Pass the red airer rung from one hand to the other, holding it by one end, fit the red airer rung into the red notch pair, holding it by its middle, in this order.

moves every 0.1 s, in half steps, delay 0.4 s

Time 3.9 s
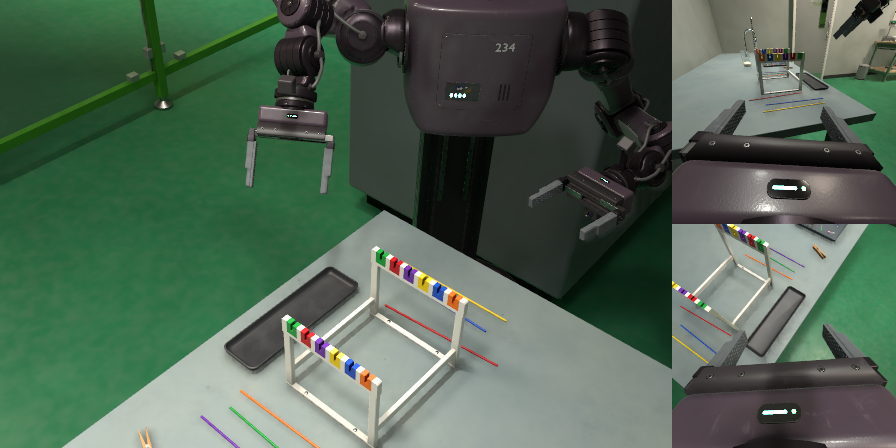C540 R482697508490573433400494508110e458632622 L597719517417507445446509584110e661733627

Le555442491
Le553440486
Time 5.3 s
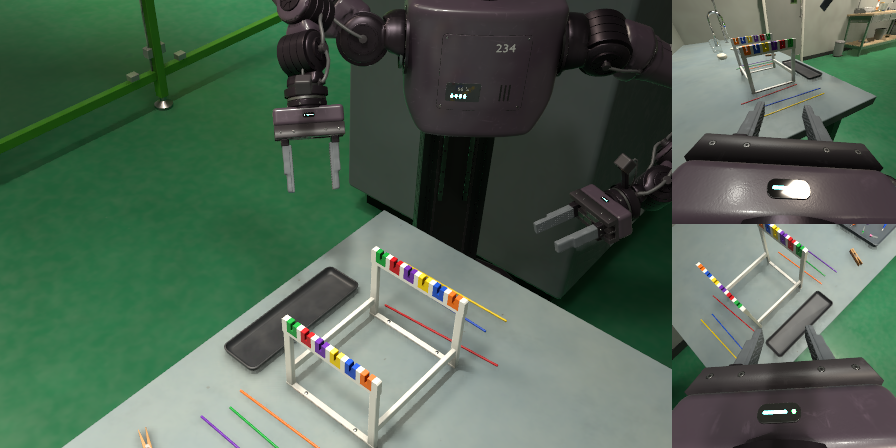C540 R493693503508576436401501489060e455632615 L591720505409520464466515593054e698701592

R523490491502488496500 L474502455500526482500
R518492496502492496500 L474502451500530480500
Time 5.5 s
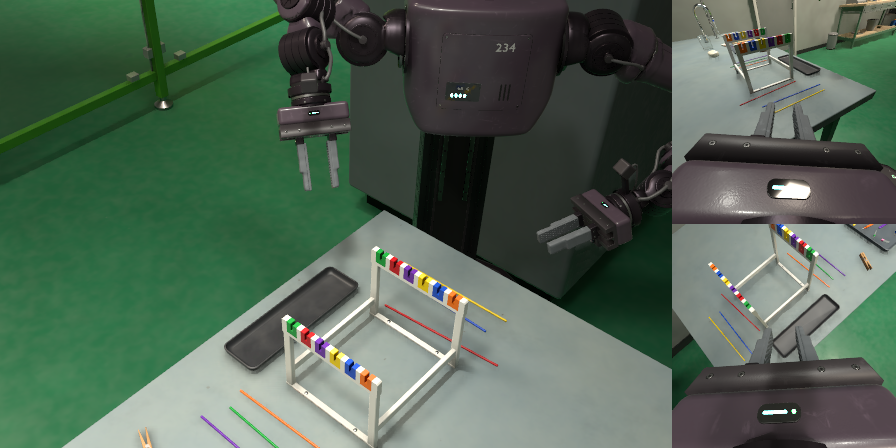C540 R497691502514577437402503482032e455632614 L589721501408525471474516595020e697703585

R510496499 L473500447501530478500
R502498502500498500500 L473500447501530478500e429450380
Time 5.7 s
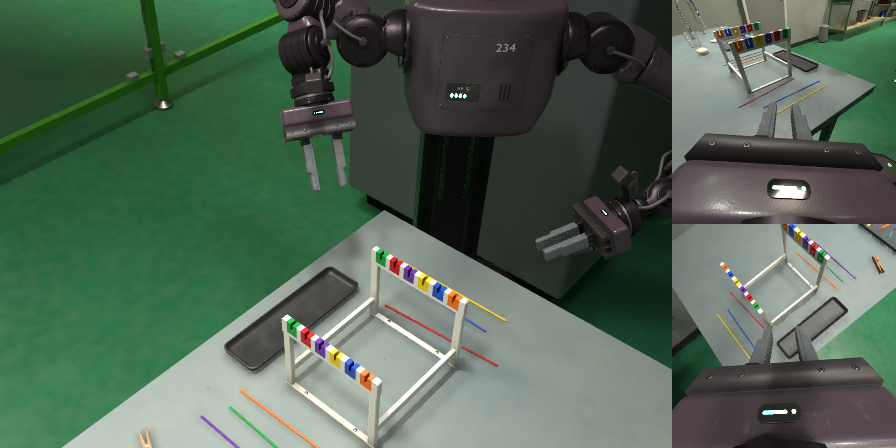C540 R501690500519577439403505476032e455632611 L587721497407530478483516597020e693707576

L471500447501532478500e424422384
L473500447501530478500e419400397
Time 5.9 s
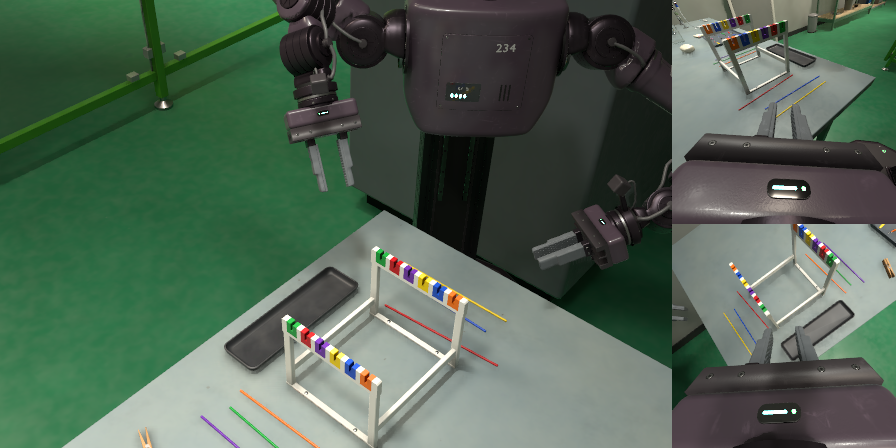C540 R503689499523578441404507472032e455631609 L584722492408536487493517598020e688709564

L478500448500528480500e407396411
L482500452500526480500e388394427
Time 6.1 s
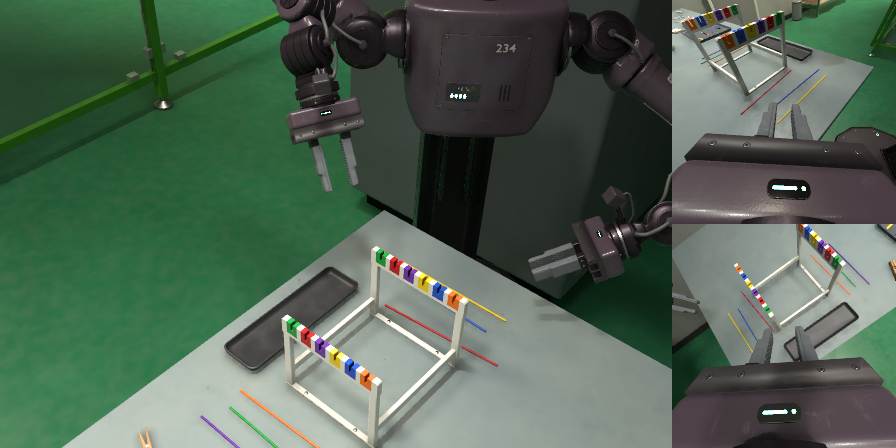C540 R504688499524578442405508471032e455631609 L582722487409542496503517599020e681706551

Re502496496 L483502462500520484500e387400445
L488500471501514488500e401414466
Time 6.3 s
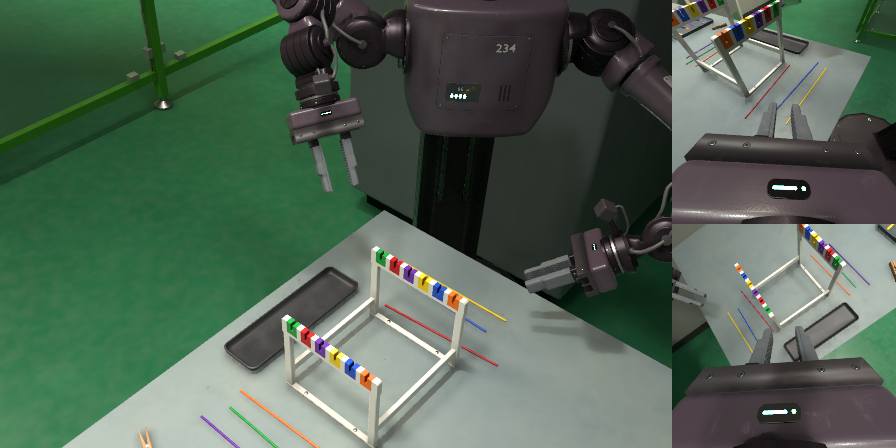C540 R504688499525578442405508470032e455631609 L578723480414551510520514597020e672698538

L493500477499512490500e407428481
L497502476499510490500e404448489
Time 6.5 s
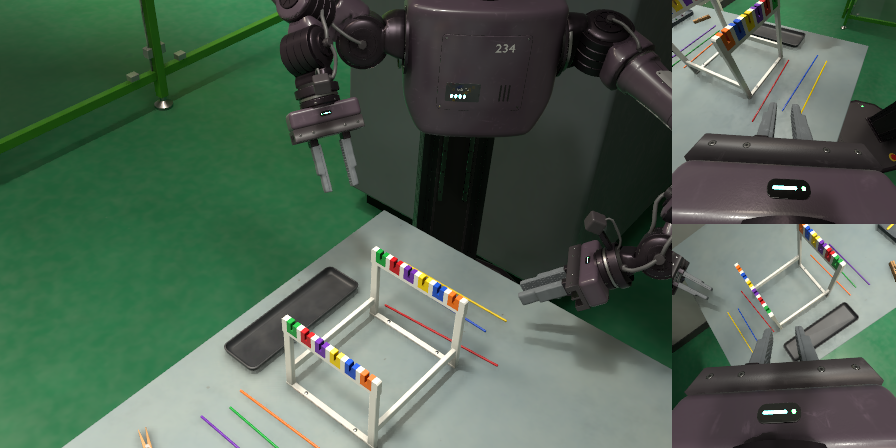C540 R504688499525578442405508470032e455631609 L576723475419556518529512595020e663687528

L495502472499510490500e397470494
L488510469499514488500e393498499
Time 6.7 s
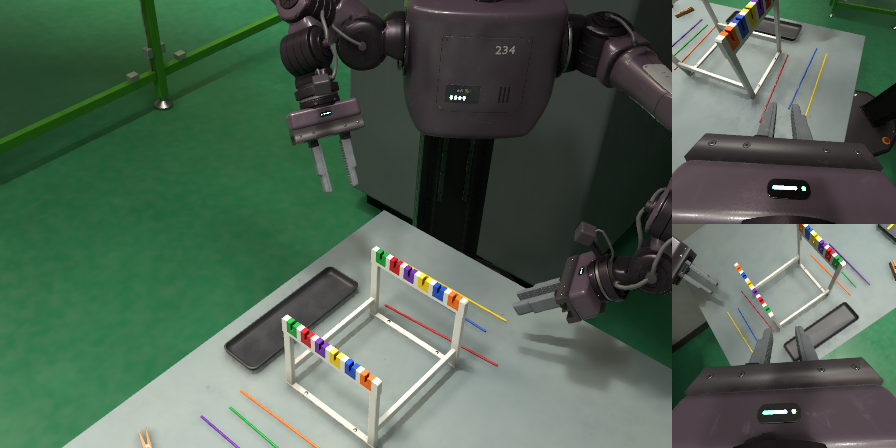C540 R504689499525578442405508470032e455631609 L573723469426562527541509591020e650676522

L484516468500518486500
L483522476502520486500
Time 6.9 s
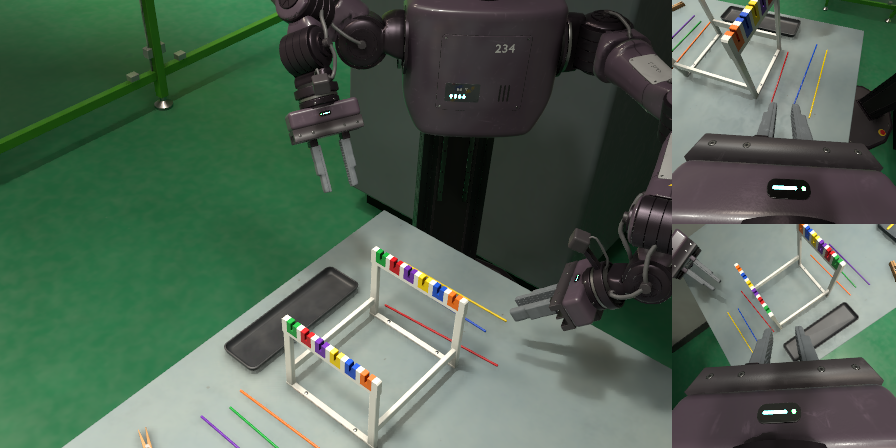C540 R504689499525578442405508470032e455631609 L572724467430564531545507589020e641668520

L481542496501514490500e458556503
L483558510500506496500e494534501
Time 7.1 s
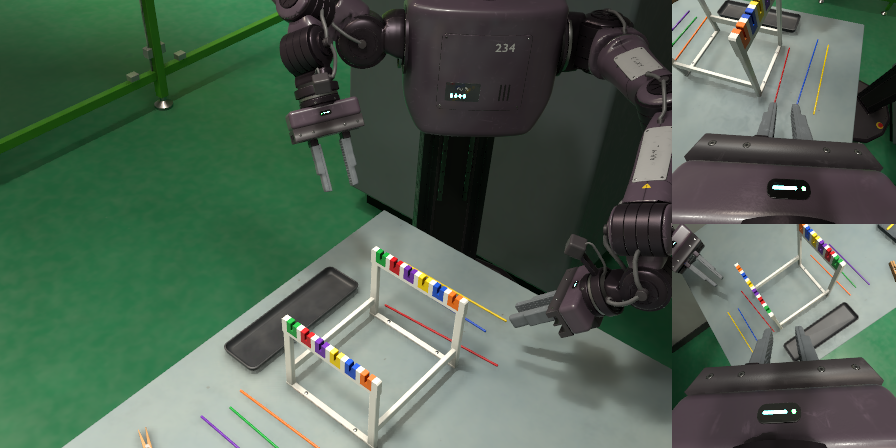C540 R504688499525578442405508470032e455631609 L571724463433567533549506587020e630664519

L489548511e506522499
L495530511e504514500
